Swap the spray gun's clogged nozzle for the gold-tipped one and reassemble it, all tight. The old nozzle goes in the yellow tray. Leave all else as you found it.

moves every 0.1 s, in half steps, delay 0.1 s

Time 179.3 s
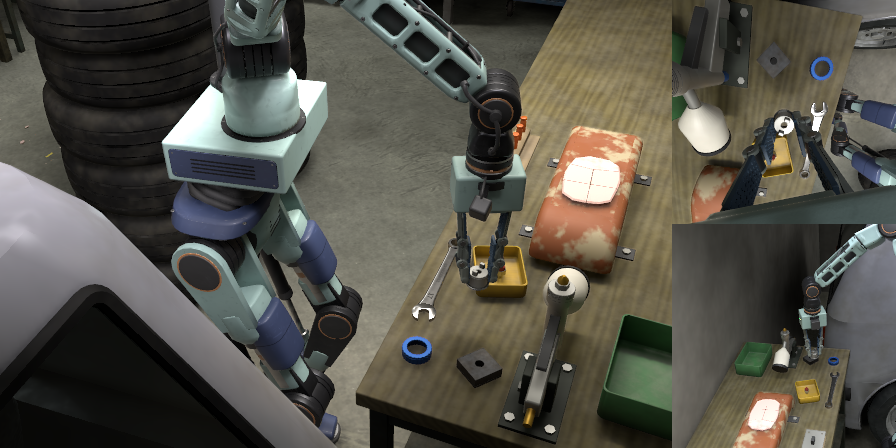C538 R551691473500600499400500497028e480571491

R530412468500488500500
R541420461501488501500
R552436450501488501500
R559454441500488500500e533538468
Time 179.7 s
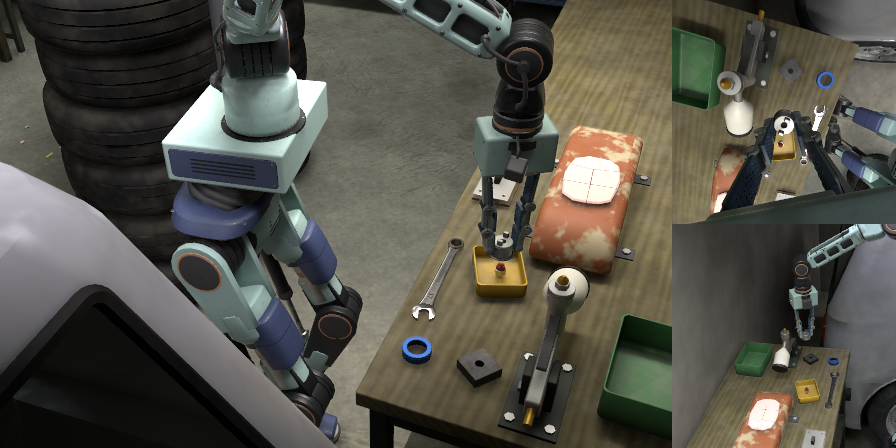C538 R559673465500600500401500488028e481572491

R565474432499488499500
R562492435499488499500
R552500450499488499500
R533502468499490499500
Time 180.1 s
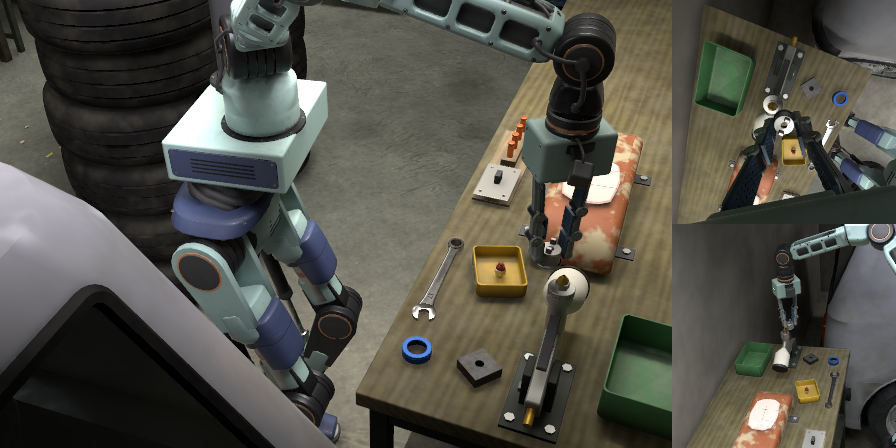C538 R572670452500600501402500479028e492583484

R516500485
hold
hold
hold
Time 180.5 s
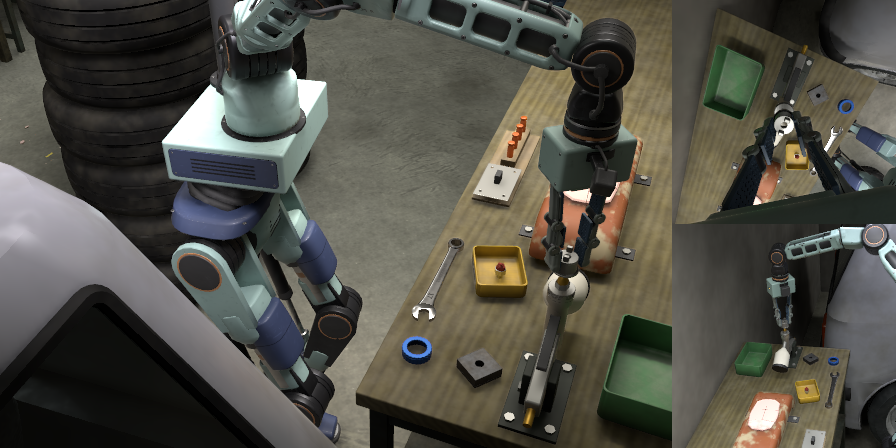C538 R574670450500600500403500477028e494584484

R500510500
R500518500
R500522500
R500520500
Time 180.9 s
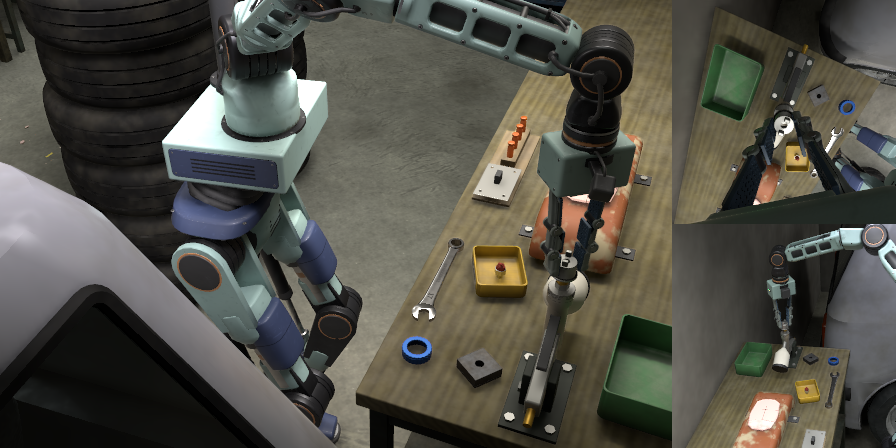C538 R574673450500600500403500477028e494585483

R500518500
R500512500
R500506500
hold
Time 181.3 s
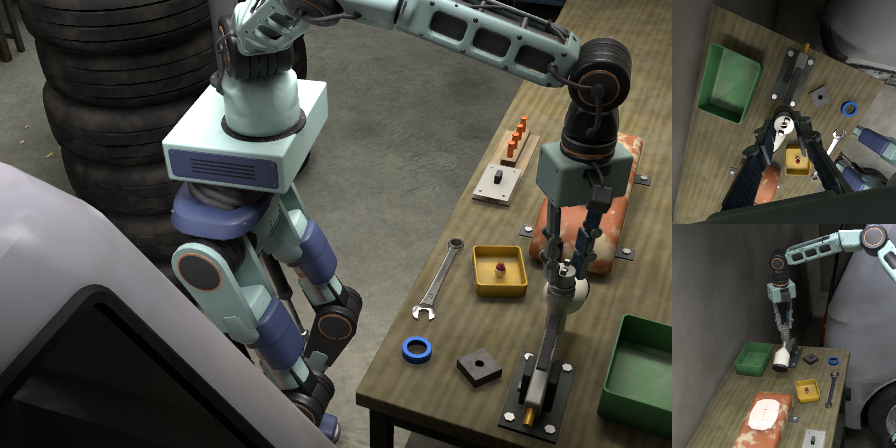C538 R574676450500600500403500477028e494586482

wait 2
R500502500
R500506500
R500510500
R500510500
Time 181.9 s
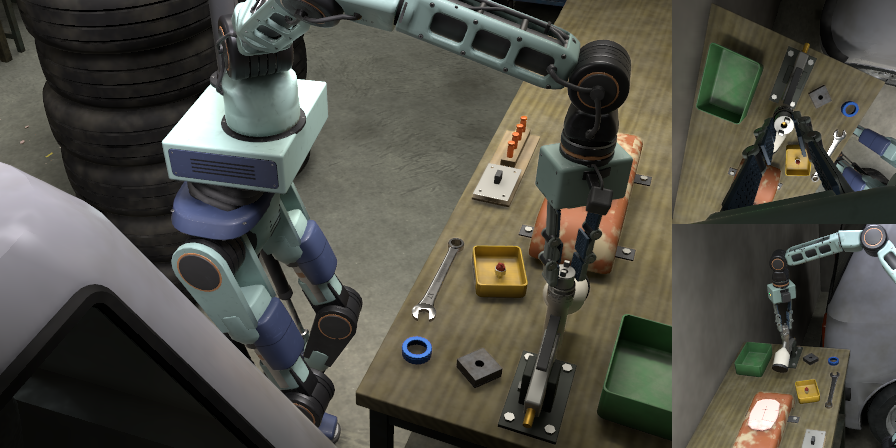C538 R574677450500600500403500477028e494587482

hold
hold
R500502500500498500516
hold
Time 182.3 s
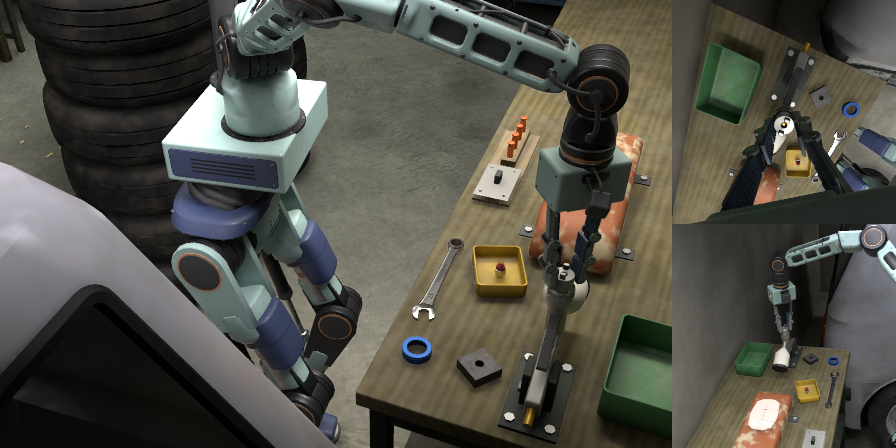C538 R574678450500600500403500477028e494587482

R500502500
hold
hold
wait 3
R500484500
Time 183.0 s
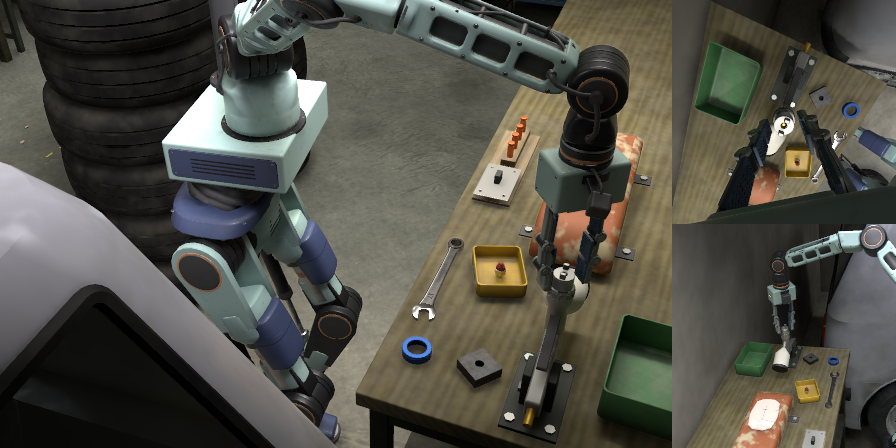C538 R574678450500600500403500476044e494587482

R499464501
R491438503
R477426505500500500519
R446446510500496500500e449460516
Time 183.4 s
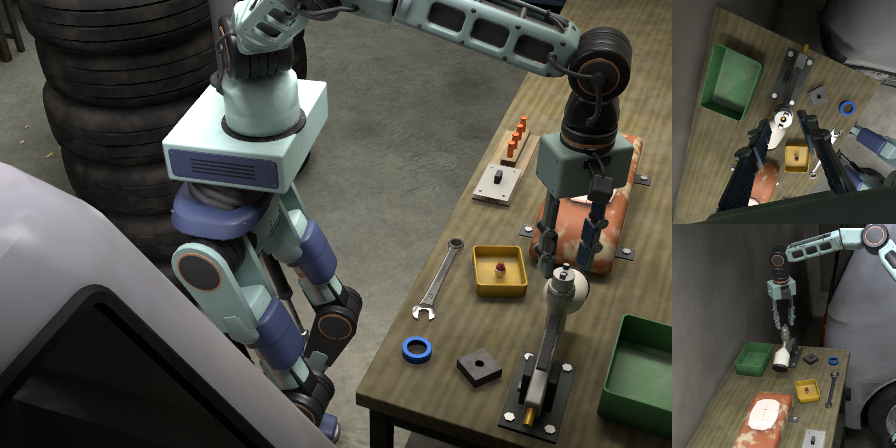C538 R573668450501600500403501476044e491581485

R416474519501490501500e425456517
R401498520501488501500e417454521
R401512520501488501500e420458524
R403528520501488501500e426468524
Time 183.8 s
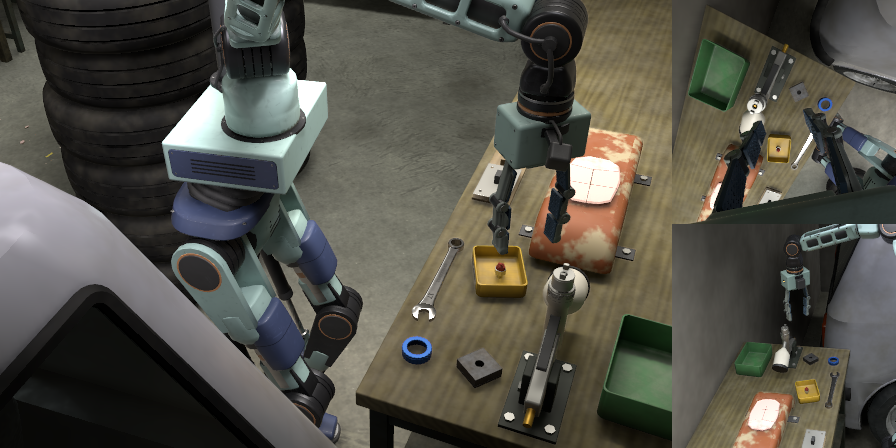C538 R555663454501600500405501470063e474571490

R410540519501488501500e434478521
R418556518501488501500e446488513
R429568515501488501500e460498502
R445582511501488501500e472510488
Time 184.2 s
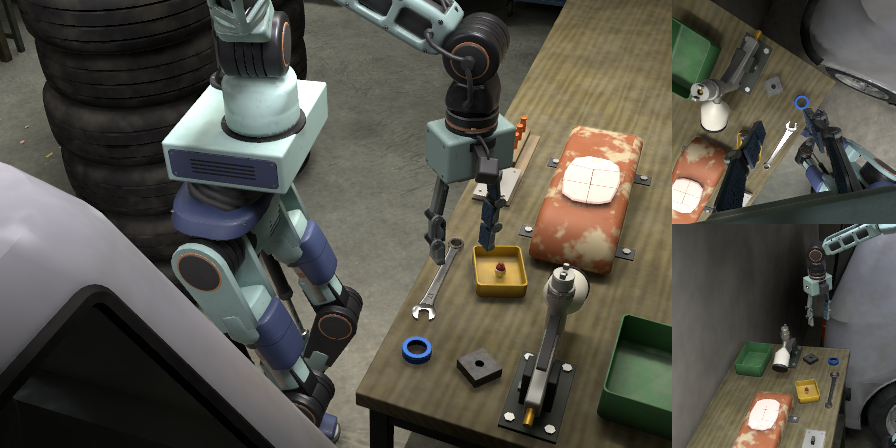C538 R536673458501600500408500461063e462568493

R455592507501488501500e484522477
R469594505500490500500e495530469
R479598504500488500500
R489598503500488500500
